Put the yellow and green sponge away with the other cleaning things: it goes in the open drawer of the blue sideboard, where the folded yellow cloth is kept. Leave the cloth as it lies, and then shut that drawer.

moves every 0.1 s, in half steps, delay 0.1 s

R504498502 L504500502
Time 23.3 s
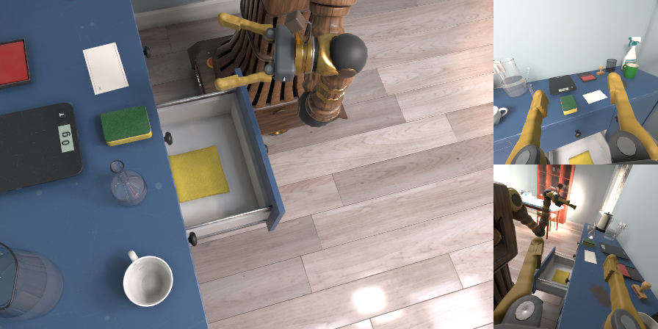C569 R440670478541507409409501459100e476616550 L500665363400508503501478598100e563734376

L497506500500498497500
L489518499499496490500
L473536497497494481500
L459552493495490470500
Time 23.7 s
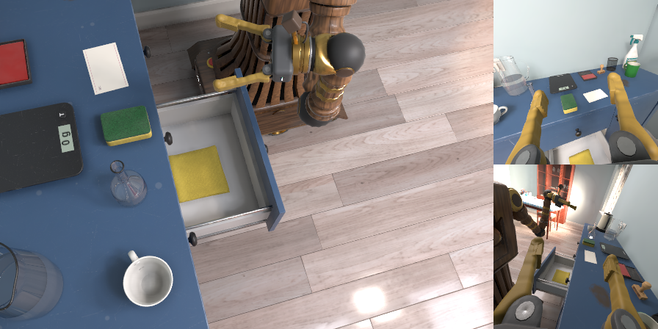C569 R440669478541507409409502459100e476616550 L499667363401510502500479598100e563734376

L450566491494488463500
L443574489493486458500
L440578489493484456500
L440580489492484454500
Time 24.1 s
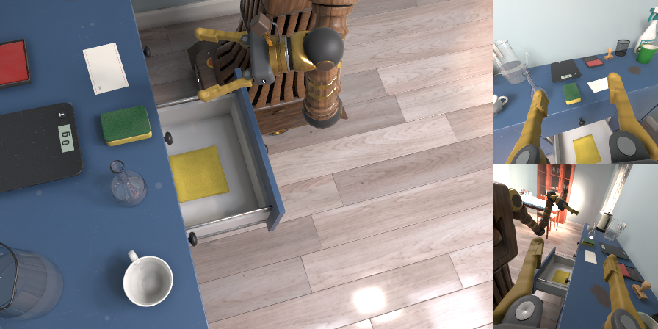C569 R440669478541507409409502459100e476616550 L490677362404528496490483598100e566733375

L445572489493486458500
L457558490494490468500
L467546492496492477500e500468473
L477536486497492481500e547436456
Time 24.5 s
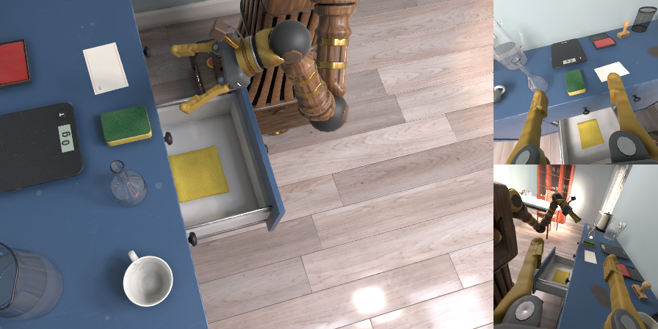C569 R440669478540507409409502460100e476616550 L482687360413547488481490598100e567728370

L476534491497494484500e599376434
L475534495498496486500e601350430
L468542496498496483500e584318429
L456554496499494477500e546286431
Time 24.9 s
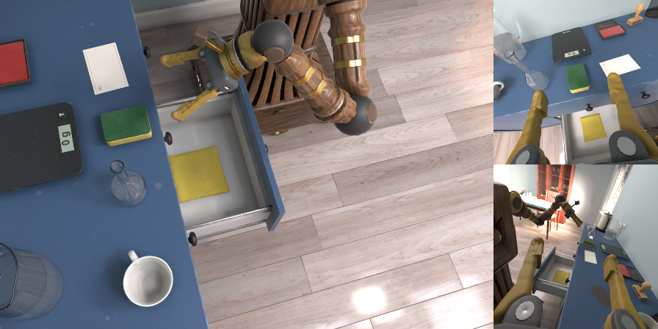C569 R440669478541507409409501459100e476616550 L477693359418554484477494597100e579716363

R503500500 L451560492498494473500e506272437
L454556495498494473500
L462542499499496480500
L479526500
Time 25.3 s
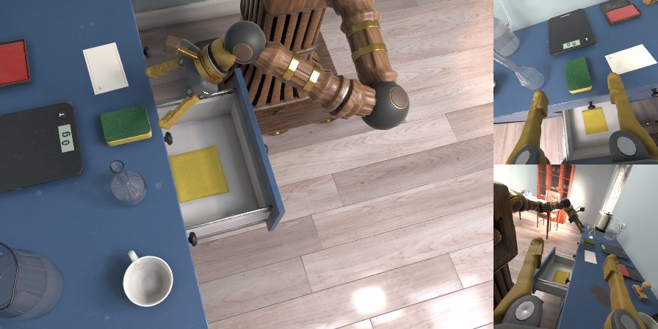C569 R440669478541507409409502459100e476616550 L470701357426565480472499596100e585689355

hold
hold
hold
hold
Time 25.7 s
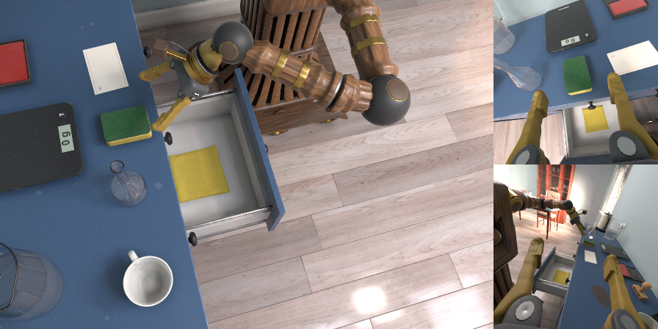C569 R440670478541507409409502459100e476616550 L467704357429567479472500596100e582681353

hold
hold
L506496500
L508494501
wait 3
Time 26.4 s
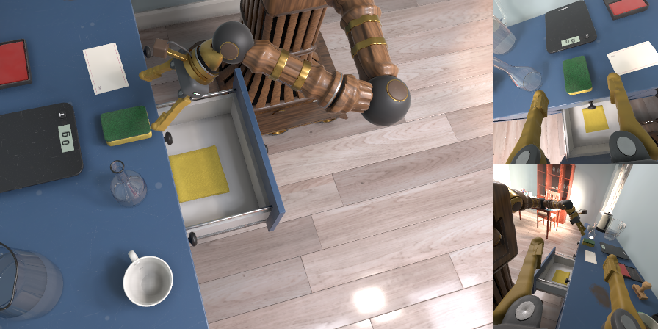C569 R440670478541507409409502459100e476616550 L468704357429567479472500596100e582681353

L507498502
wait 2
L492514497
L475532490
L456556483e437408486
L446570481500502500491e420410488
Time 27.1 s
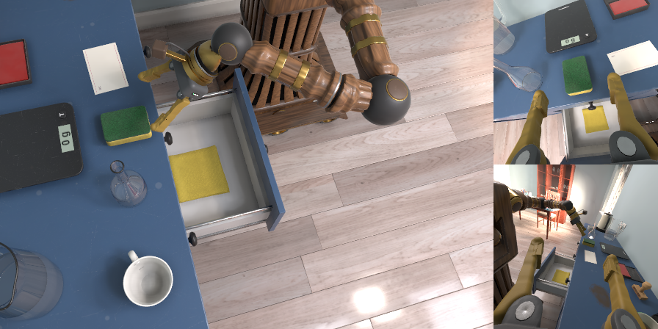C569 R440669478541507409409502459100e476616550 L466705357429567479472500596100e581679353

L444570485500502500500e413424488
L450564488500502500485e410442491
L457554490
L467546492
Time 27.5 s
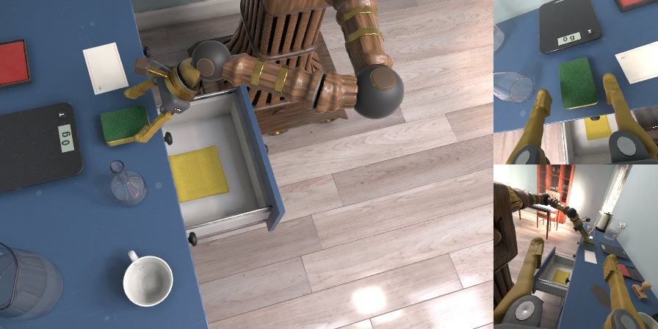C569 R440669478540507409409502460100e476616550 L458715354429567479472501596084e574670351

L479532494
L490518498
L499506498
L503500500500500500462
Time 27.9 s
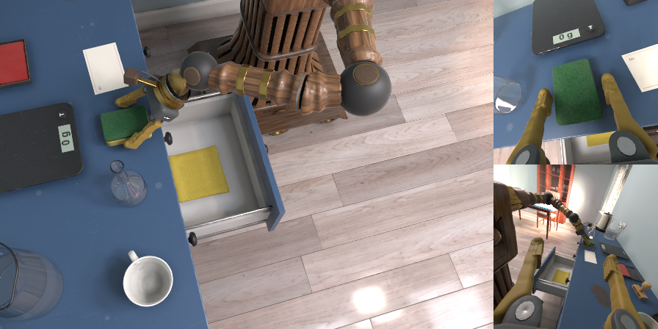C569 R440670478540507409409502460100e476616550 L453721353429567479472500596084e568668351

hold
hold
hold
hold
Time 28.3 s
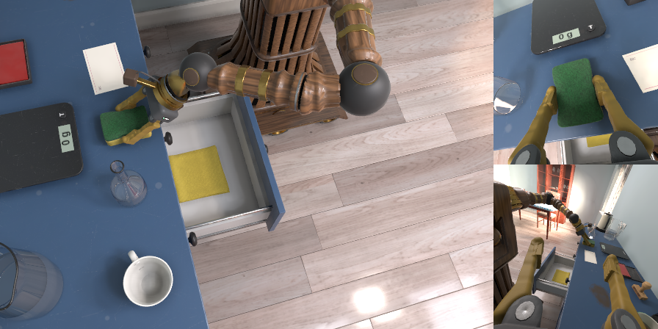C569 R440669478541507409409502459100e476616550 L453722353429567479472500596050e568668351

hold
L506496500
L508482501
L513462502
L524440503
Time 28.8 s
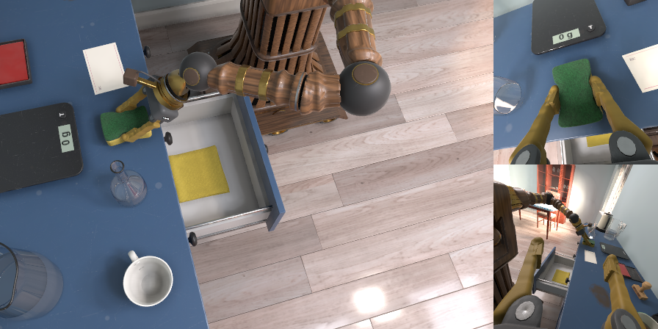C569 R440670478541507409409502459100e476616550 L453721353429567479472501596047e568668351

L536426505
L559426507
L577434509
L596456512
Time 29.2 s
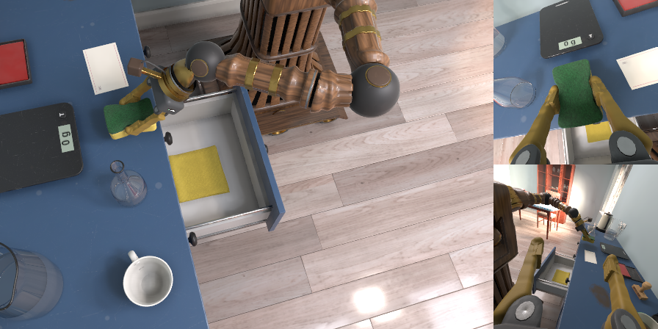C569 R440670478541507409409502459100e476616550 L457712353429567479472500596047e574670351

L601476513
L593492512
L572498509e537532512
L546498505e515506505
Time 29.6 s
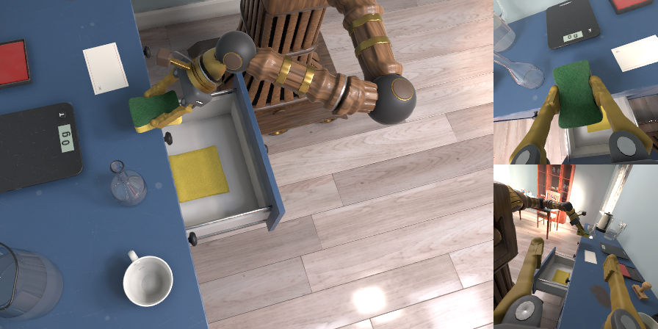C569 R440669478541507409409502459100e476616550 L471707355429567479472500596047e586683354

hold
L513498502
hold
hold
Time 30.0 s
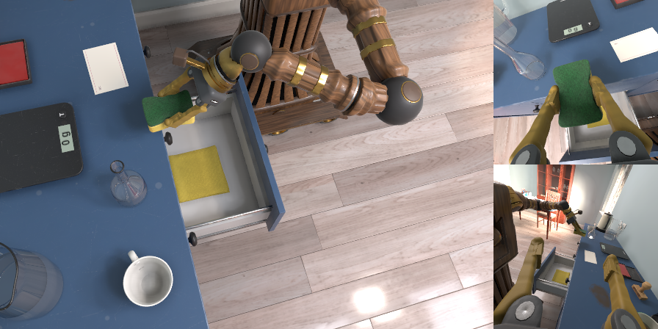C569 R440669478541507409409501459100e476616550 L476707355429567479472501596047e591687356

hold
L525504492
L548510482500500503500
L583518467
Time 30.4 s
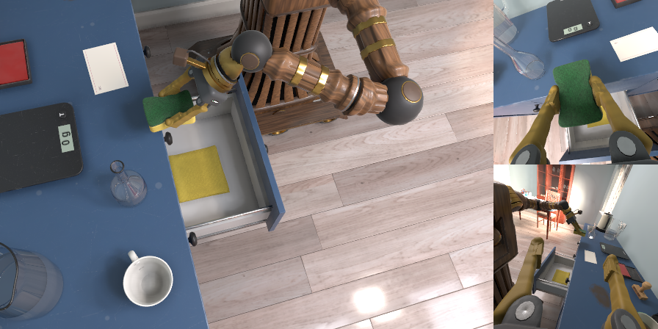C569 R440670478541507409409502459100e476616550 L476707355429567479472501596047e591687356

L609524458500500506500
L627532450
L634542447498500504500
L630562448498502504500
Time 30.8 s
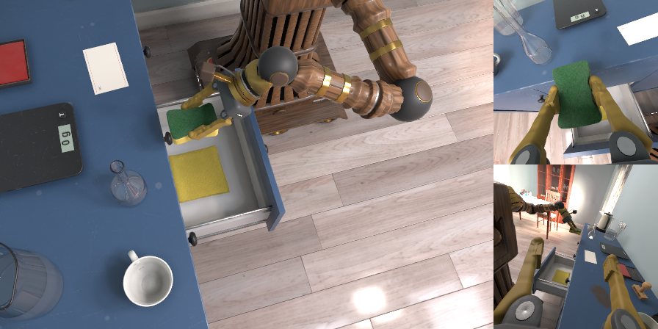C569 R440670478541507409409502459100e476616550 L490710349428566479472500596047e604700366

L617584451497500505500e557574593
L589610462e535570583
L560630474498500504500e518560566
L531644486500500503500e501550547
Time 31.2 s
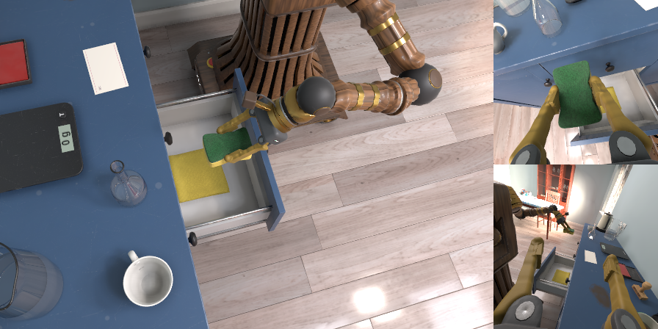C569 R440670478541507409409502459100e476616550 L507721341426563478472501596047e616713382

L509652495500500503500e489544530
L497656503e479544518
L491656505e471546512
L488656505498500501500e463550509
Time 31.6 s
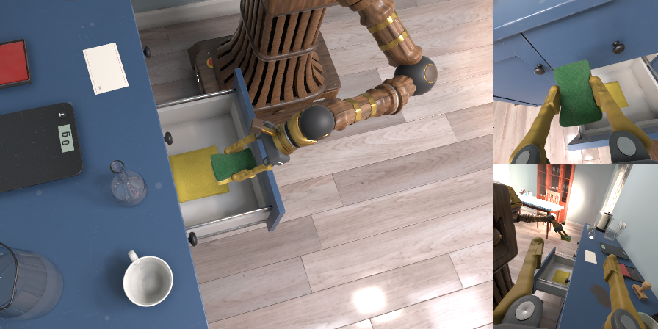C569 R440669478541507409409502459100e476616550 L510743339425562478473500596047e618720392

L488656505e454556511
L486654502500500503500e433580527
L483654499e406606550
L477654498502500499500e380620563
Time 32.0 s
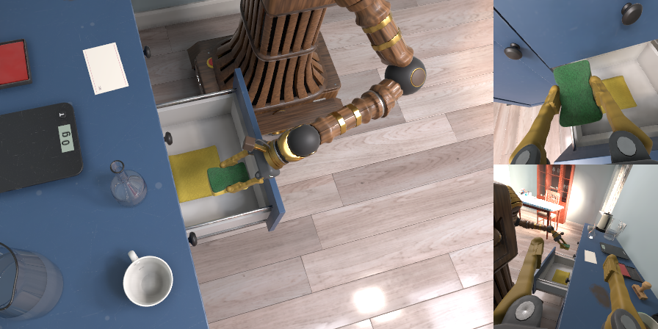C569 R440669478540507409409502460100e476616550 L508767340424561478472501596047e614727396

L469654498503500492500e361614557
L462654499505500482500e350596541
L458652494507500475500e338578524
L454650490509500468500e327560508
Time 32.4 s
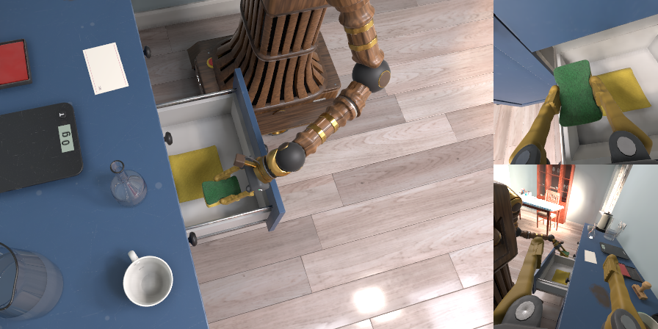C569 R440670478540507409409502460100e476616550 L504791338426563478472500596047e598744406

L451648487511500467500e316544496
L451640487511500464500e313524483
L453630488511500467500e319506472
L462610493509500474500e343492467
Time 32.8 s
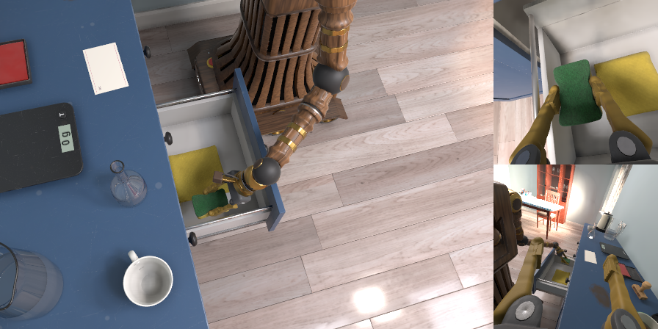C569 R440670478540507409409502460100e476616550 L497814336437575481473501596047e574752408

L470590497505500482500e372482463
L482574497e401476462
L489562499e418472458
L494548502500498497500e436474460
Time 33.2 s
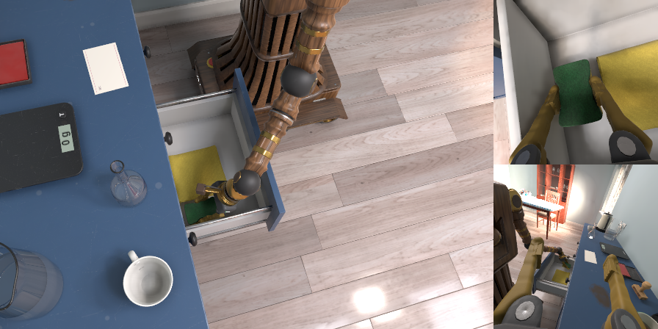C569 R440669478540507409409502460100e476616550 L492829335445582485473500596047e555751404

L498534504500498497524e453476467
Le466482474
hold
L501500502500500500500
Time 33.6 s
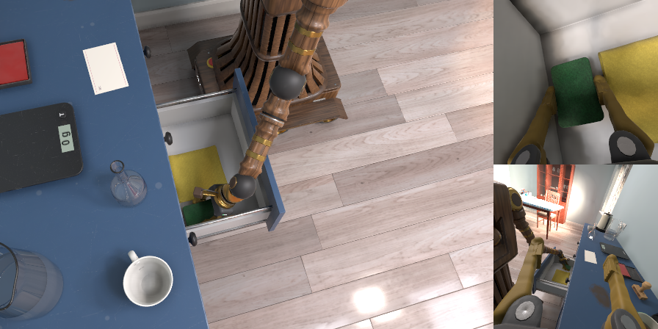C569 R440670478541507409409502459100e476616550 L491836335446583485473500596067e548749401

hold
hold
hold
hold
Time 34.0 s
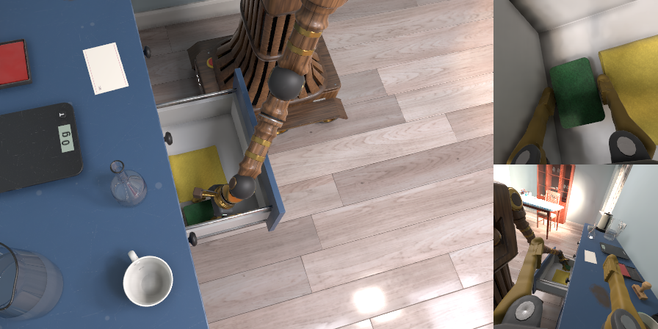C569 R440670478541507409409502459100e476616550 L491837335447583485473500596071e547748401

hold
hold
L500496503
hold
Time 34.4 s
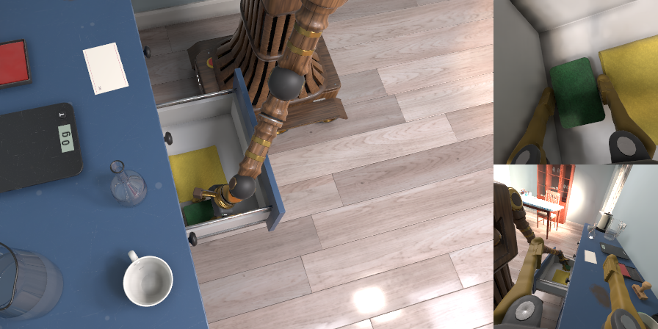C569 R440670478541507409409502459100e476616550 L491837335447583485473500596071e547748401

hold
hold
hold
L507476505
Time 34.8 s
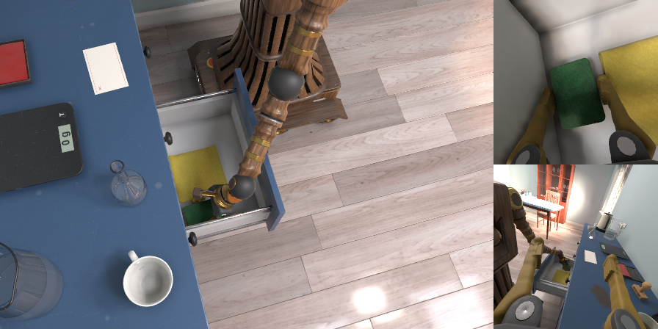C569 R440670478541507409409502459100e476616550 L490837335447583485473500596071e547748401

L515454508e498516537
L526426515e496524565
L534406518e495524573
L538392520
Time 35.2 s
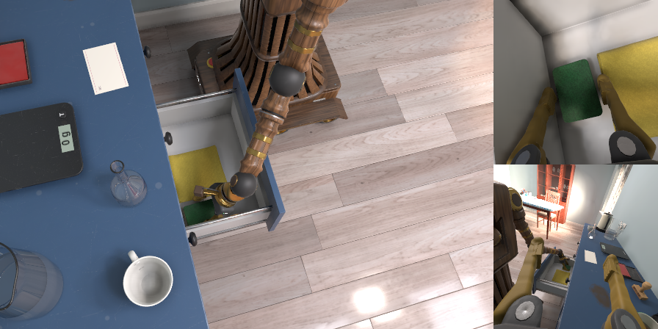C569 R440670478541507409409502459100e476616550 L491832336446583485473500596071e549751406

L537382521500498503500
L531370523498500507500
L525358526498500510500e510510547
L528352529496500511500e510508542
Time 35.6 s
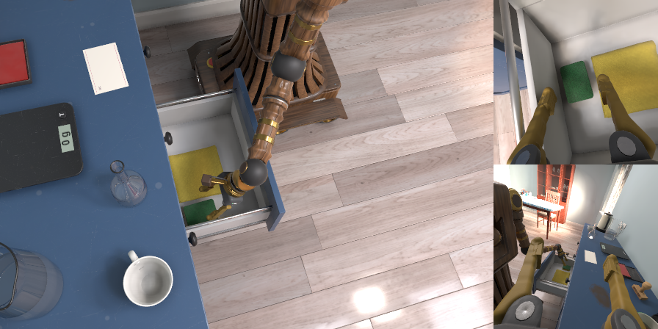C569 R440669478541507409409502459100e476616550 L497815338446582484472501596071e550754418

L532352533498500513493e513506536
L552366545498500513500
L574382555496502514482
L599408562496502514500
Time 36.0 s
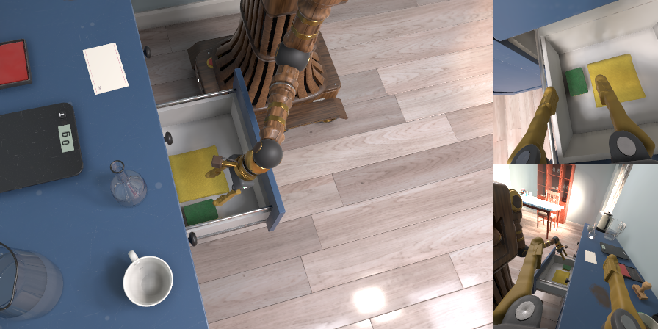C569 R440669478541507409409502459100e476616550 L501793343441579482472501596064e554755426

L616432569496502514485e560502562
L628456571498502513500e566498567
L629474568499502511500e572494567
L599486552499500508500e576492548
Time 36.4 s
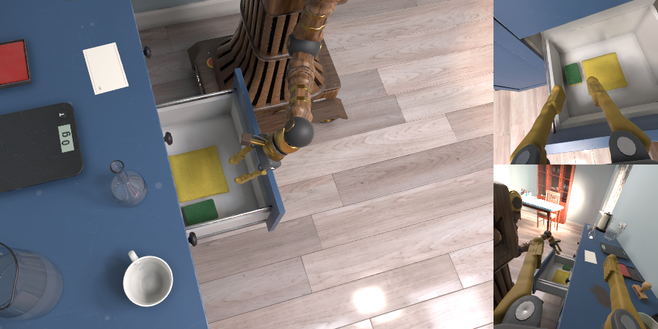C569 R440669478541507409409502459100e476616550 L517781352436575481472501596039e563756436

Le579490524
Le584490501
L511498506500500503489e584486487
L534498518500502503500e590478503
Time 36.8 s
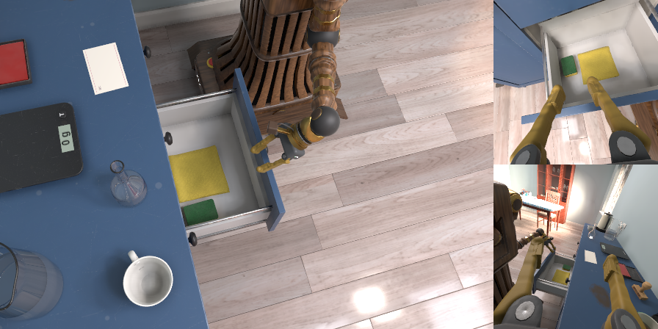C569 R440670478541507409409502459100e476616550 L529780358434573480472501596039e576754442

L571496539498502507476e591468532
L604504555498502510500e590458557
L616518563498500513500e596446567
L596546552e586448553
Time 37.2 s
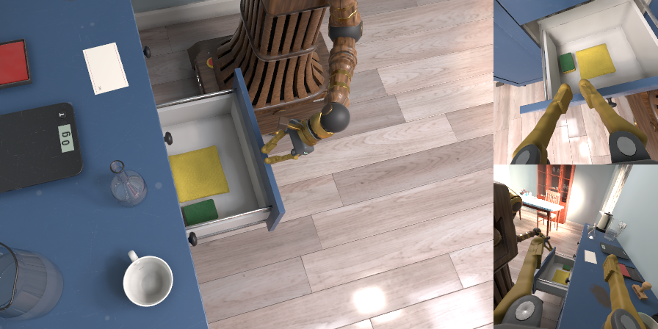C569 R440670478541507409409502459100e476616550 L537780362432571480473501596014e592750446

L566574536498500507500e553466531
L529594518e511492506
L502606506500500503500e480514489
L489598499e467524481
